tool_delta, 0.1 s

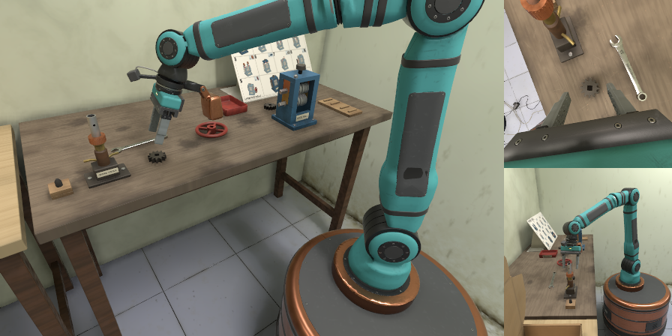R -242 376 717, -32 93 -16, -45 0 89, 68. Base. Camera 1257, 2 55 83, 100 -4 0

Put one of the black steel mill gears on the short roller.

R494500529500501499500 B500500500
